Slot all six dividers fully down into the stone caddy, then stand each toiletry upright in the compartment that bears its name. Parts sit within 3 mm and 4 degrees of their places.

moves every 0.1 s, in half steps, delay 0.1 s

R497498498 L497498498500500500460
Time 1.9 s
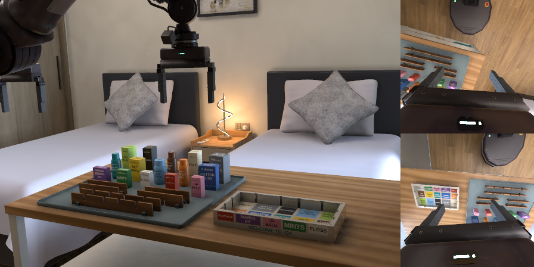C511 R493530522500600500404500529110e465447453 L378537561500600500404500529110e312426537

R490498497 L497498498500500500460
R483498494e492492498 L498500499500500500460
R465498488e483484490
R443496482e481488477 L497498498500500500460
R426496476e486500466 L495498497501500498460
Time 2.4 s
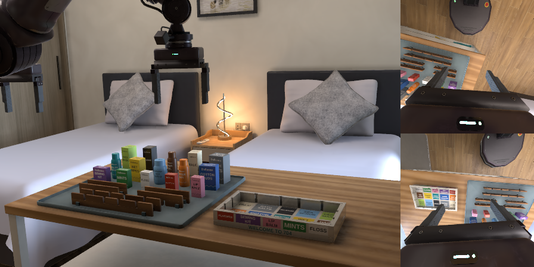C511 R486530520500600500404500529110e461445450 L378537561499600500404500529077e312426537

R418498474e477492465 L495498497501500498460
R418500474e471486471 L497498498500500500461
R425498478e479494473
R439498482
R454500487
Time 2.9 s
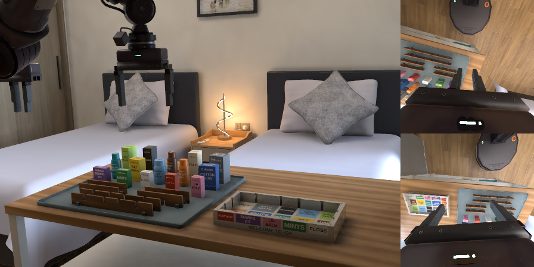C511 R467530514500600500404500529110e456444442 L378537561500600500404500529024e312426537

R473500491
R489498496
hold
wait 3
R495498497 L495498497
R495496497
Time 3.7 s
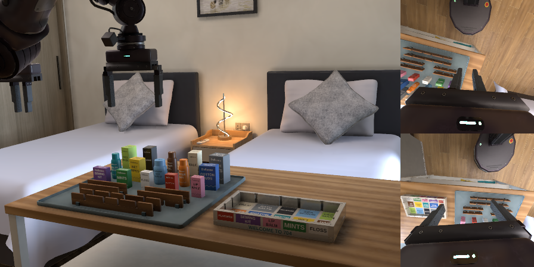C511 R463530513500600500404500529110e455445439 L378537561500600500404500529024e312426537

R495496497
hold
hold
hold
R497494498e502492504 L497494498e503496502
R497480498e502480504 L497480498e503482502
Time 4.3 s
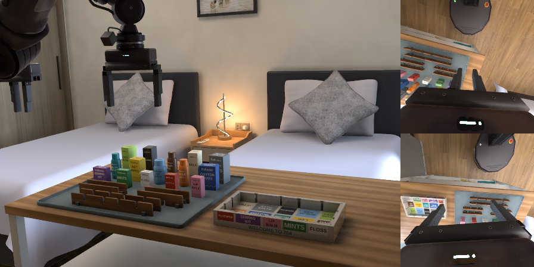C511 R462530513500600500404500529110e455445439 L377536561500600500404500529024e312426537

R497464498e502466504 L497466498e502468501
R497452498e499458502 L497454498e501460498
R497448498e498456503 L497448498e499458497
R498454499e501458503 L497454498e500460500
R498460499e502460504 L497460498e503462502
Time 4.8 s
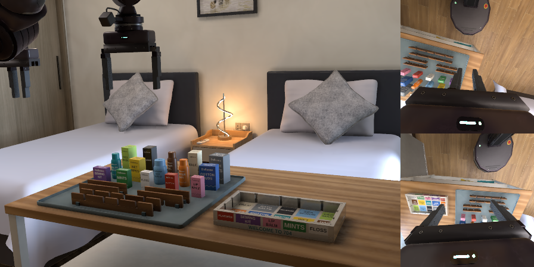C511 R462517513500600500404500529110e454433439 L377524561500600500404500529024e311415536

R498460499e502460504 L498460499e503462502
R497466498e504462505 L498466499e507464504
R497480498e509472505 L497480498e509472508
Le507488504
hold
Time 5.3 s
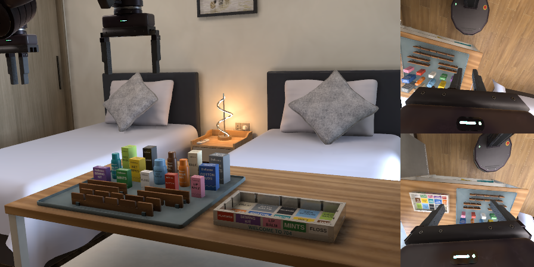C511 R462511513500600500404500529110e455425439 L377517561500600500404500529024e312407537

hold
hold
hold
B500498496
B502491485
B503483471
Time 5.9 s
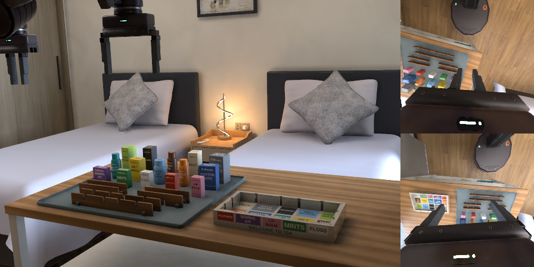C511 R463511512500600500404500530110e456426437 L378517560500600500405500530024e314407537

L507500497 B505474457
B505467446
B506462437
B506459432
B506458429
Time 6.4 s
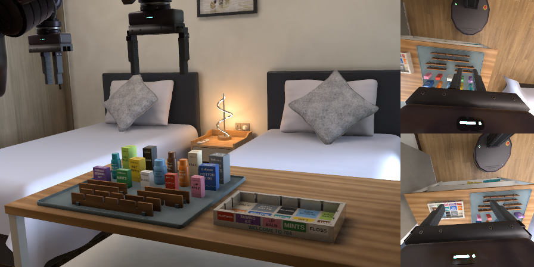C511 R486511486499600500412500548110e464426411 L413518550500600500412500548024e348407540

B505458429
B505460432
B505464439
B505470448
B504477460
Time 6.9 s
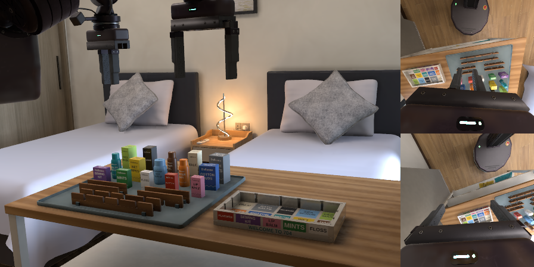C511 R507511445499600500427499568110e467426380 L452517526500600500427500569024e385407534

B503484473
B502492487
B503497492
B507495485
B513489471
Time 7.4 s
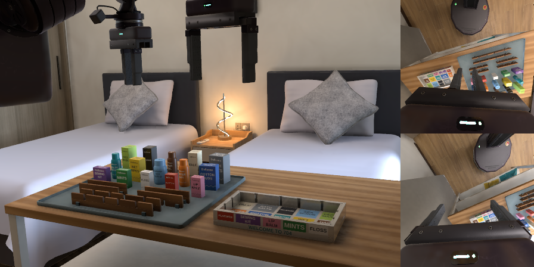C511 R510510433500600500433500574110e466426373 L462517518500600500433500574024e395407532

B519483457
B524478445
B528474437
B530471431
B530471429
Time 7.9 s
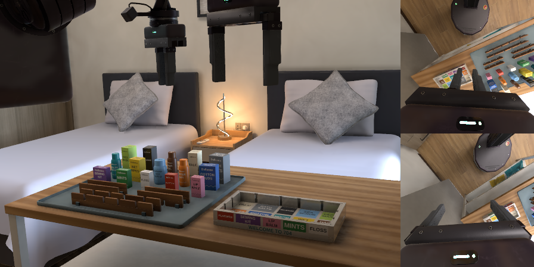C511 R520511413499600500446500584110e466426362 L487518505500600500446500584024e421407529

B529472429
B528473433
B526475439
B522479448
B518484458
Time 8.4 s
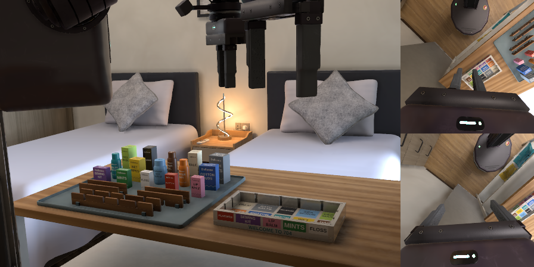C511 R526511376500600500472500596110e459426341 L520517473500600500472500596024e466407515

B512489471
B506495486
hold
hold
hold
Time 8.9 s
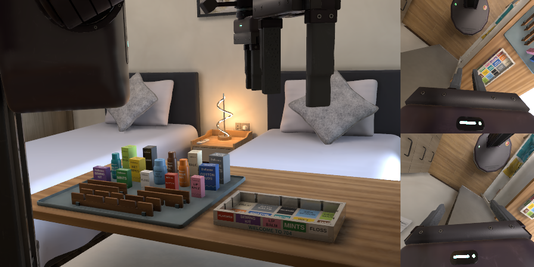C511 R526511367500600500479500598110e457426338 L527517464500600500479500598024e474407511

hold
hold
hold
hold
hold
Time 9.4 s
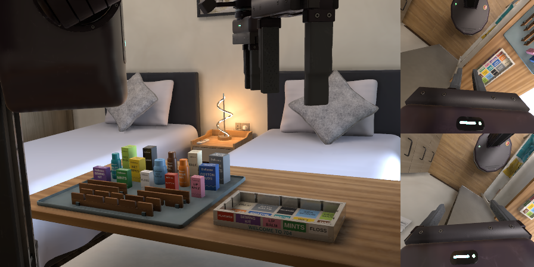C511 R526511367499600500479499598110e457426338 L527518464500600500479500598024e474407510

hold
hold
L498502499497496501500
R500500500 L499504495495492501500
L497504493492486502500
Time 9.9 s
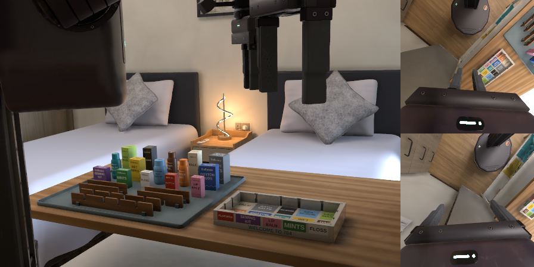C511 R526511367500600500479500598110e458426338 L527518464499600499477501597024e475408512

L496506495489480503500
L494508494485476505500
L492510493481470507500
L494512491480462509500
L495514490478456513500
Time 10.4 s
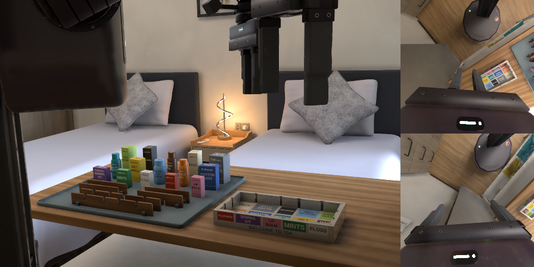C511 R526511367500600500479500598110e457426338 L526520462497599487458511590024e479411520

L497514489476450516500e529546569
L498514492475444518500e526554577
L498516496475440522500e521560578
L500520500473434526500
L500524504473430533500
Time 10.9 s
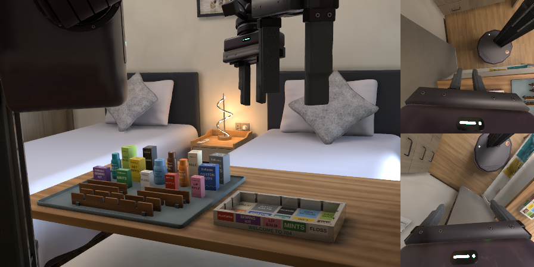C511 R526511367500600500479500598110e457426338 L526525459494591460414516549024e486427543

L501526510473424537500e499582579
L503530518475420541500e489590580
L502536527475418546500e478592575
L501542533476414551500e466594573
L496548542478412557500e454592565
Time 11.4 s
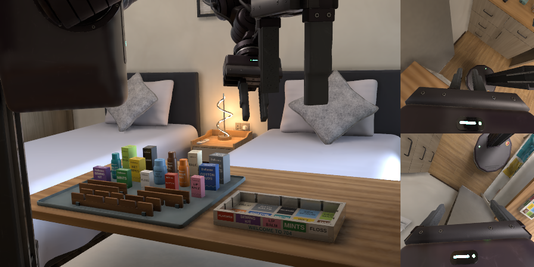C511 R526511367500600500479500598110e457426338 L528533463500578438402486483024e483446561

L492554551478410559500e439584559
L486562562479408562500e424582552
L478570568480406565500e416576543
L468574576481406566500e409558534
L456576581484408565500e402548523
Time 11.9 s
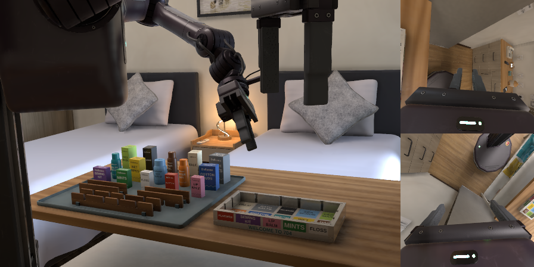C511 R526511367500600500479500598110e457426338 L525549478517569429471435430024e464470576

L444578585487408564500e397538515
L432578590490408564500e400520507
L419576591491408562500e402506499
L408572591493410561500
L399564591496414556500
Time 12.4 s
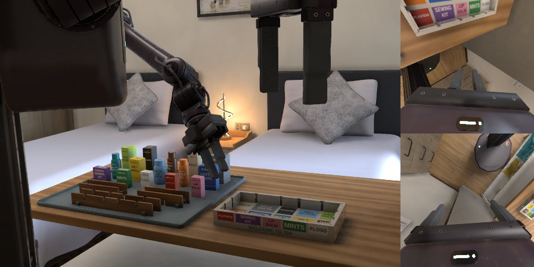C511 R526511368500600500479500598110e458426338 L506573505532577445576445466024e430478579

Re504498500 L392554589500416551500e417474483
L387544583503420549500e429462478
L383536581505424545500e437458476
L386526576508428540500e447456475
L388516570511434537500e453454474
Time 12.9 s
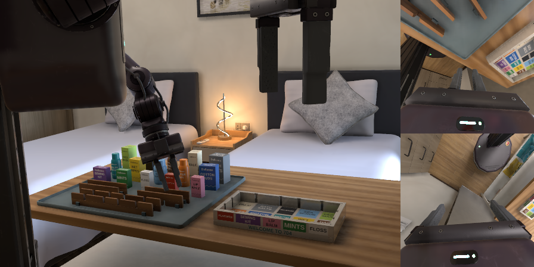C511 R526511368500600500479500598110e458425338 L476586529525592470592487536024e409467573

L393508561511440532500e460454473
L401500555512446526500e469452474
L410494548513454524500e477456477
L419492542513460522500e480462479
L430490535511466516500e488466481
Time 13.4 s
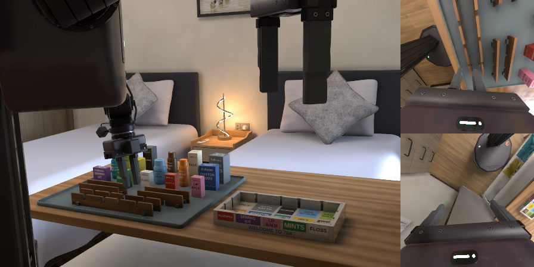C511 R526511368500600500479500598110e458426338 L450587544511599489566501576024e402457567

L443490529511472513500e492470486
L457492521508480510500e497482489
L471492513506486506500
L484494507503492502500
L493498503502498501500
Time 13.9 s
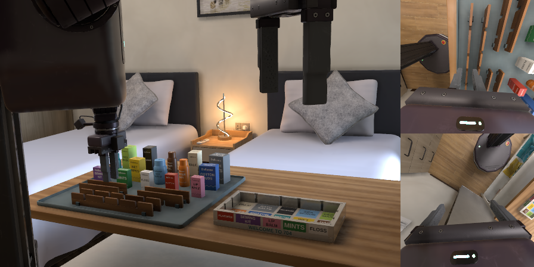C511 R526511368500600500479500598110e458426338 L436584551501600500544500590024e399449563

hold
hold
hold
hold
L500500496
hold
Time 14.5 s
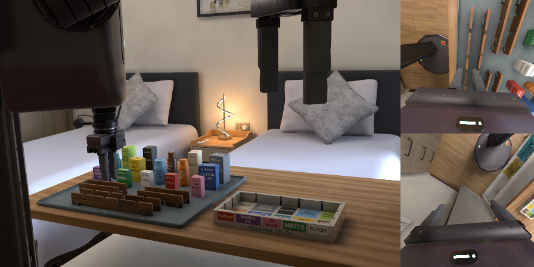C511 R526511368500600500479500598110e458426338 L436585552500600500544500590024e399449563

hold
L498502499
L498510499
L498522499
L501542498
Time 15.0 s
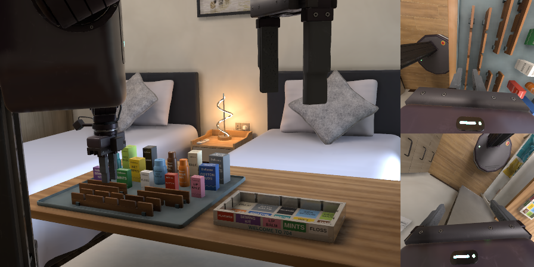C511 R526511367500600500479500598110e458426338 L436586551500600500544500590024e400450564

L500558500
L498560499
L498556499
L498540499
L498526499500502500476
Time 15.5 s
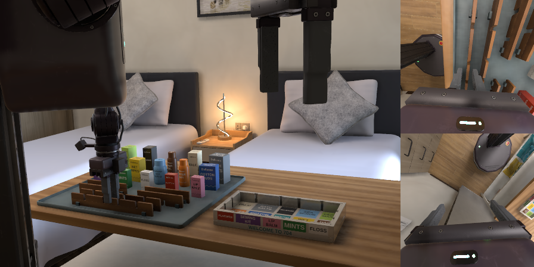C511 R526511368500600500479500598110e458426338 L436601551500600500544500590024e409462572

L497514498
L497508498
L498504499
hold
hold
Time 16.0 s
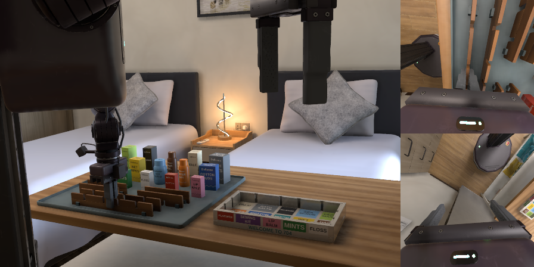C511 R526511368500600500479500598110e458426338 L436605551500600500545500589006e413466575

hold
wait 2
L499486497500500500500
L500468496
L509450494
L522440490
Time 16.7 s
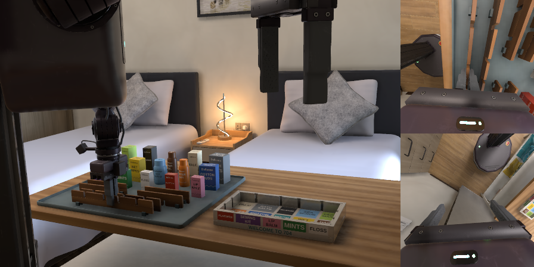C511 R526511368500600500479500598110e458426338 L437600551500600500545500589005e409461572

L547448484
L570464477
L588480471
L596494469
L599498468
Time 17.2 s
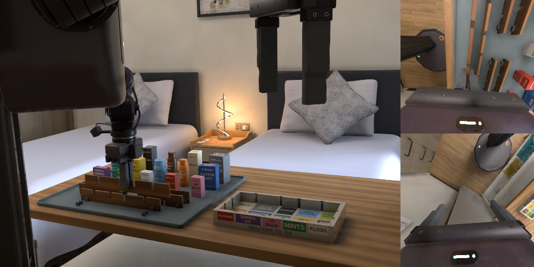C511 R526511367500600500479500598110e458426338 L454590545500600500545500589005e414466575

L599498468499500497500
L597498467
L593498465
L595496466
L597496467e599544499
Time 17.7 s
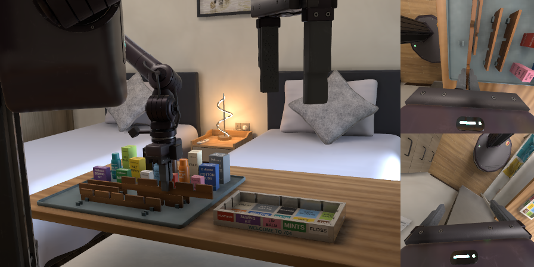C511 R526511368500600500479500598110e458426338 L482589536501600499545500589005e437482580

L597498467e601538491
L597498467e598532484
L595498466499500497500
L595496466
L595496466
